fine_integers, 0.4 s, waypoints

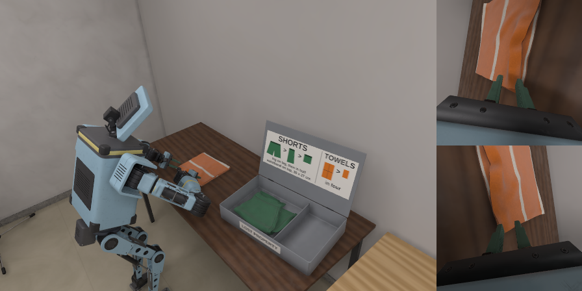R 485 -114 53, 72 25 -65, 67 -2 74, 24. L 495 132 49, 70 -29 -65, -67 3 -74, 28. Base. Camera -355 -1426 1267, 53 66 -53, 74 -66 -9
48470,-11420,5275,17109,18737,10376,2392,49495,13195,4850,-16542,19414,-10538,2788,0,0,0

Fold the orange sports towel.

44863,-12758,9946,17977,19382,9657,2392,46004,14468,9467,-17403,19998,-9820,2788,13,26,0
